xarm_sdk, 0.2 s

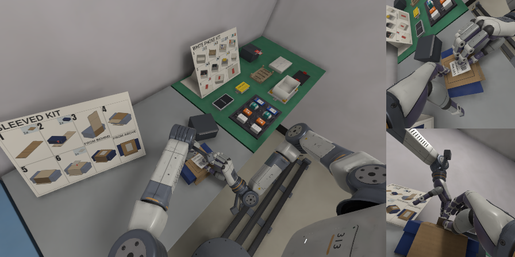R 447 -184 101, 96 15 -24, 26 -14 96, 23, tips 15 25 125, 21 63 126, 4 63 125, -13 64 121, -28 66 109. L 515 -139 97, -1 28 -96, -7 96 28, 96, tips 15 12 123, 21 -104 125, 4 -105 125, -12 -107 122, -28 -103 103. Base. Camera 358 177 789, 28 -53 -80, -77 -62 15
right.set_servo_cartesian([446.8, -184.5, 100.5, 103.8, -10.3, 96.5])
right.set_gripper_position(200)
right.move_thumb(15.0, 25.4, 125.1)
right.move_index(21.0, 63.0, 125.8)
right.move_middle(3.8, 63.1, 125.5)
right.move_ring(-12.5, 63.9, 121.4)
right.move_little(-27.8, 65.8, 109.3)
left.set_servo_cartesian([515.0, -139.1, 96.7, 163.5, 0.4, -175.8])
left.set_gripper_position(850)
left.move_thumb(14.8, 12.0, 123.0)
left.move_index(20.8, -104.5, 124.6)
left.move_middle(4.3, -105.1, 125.4)
left.move_ring(-12.5, -107.0, 121.7)
left.move_little(-27.8, -103.3, 102.9)
base.move(0.0, 0.0, 0.0)

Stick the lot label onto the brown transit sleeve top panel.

right.set_servo_cartesian([441.2, -187.0, 99.5, 103.9, -10.3, 96.4])
right.set_gripper_position(195)
right.move_thumb(15.1, 26.5, 125.2)
right.move_middle(3.8, 63.3, 125.5)
right.move_ring(-12.5, 64.0, 121.3)
right.move_little(-27.7, 65.9, 109.3)
left.set_servo_cartesian([515.5, -138.1, 89.1, 161.9, 0.0, -175.7])
left.move_thumb(14.7, 11.5, 123.0)
left.move_index(20.9, -105.7, 124.3)
left.move_middle(2.3, -117.1, 123.4)
left.move_ring(-12.5, -106.9, 121.9)
left.move_little(-28.2, -104.9, 102.6)
base.move(0.0, 0.1, 0.0)
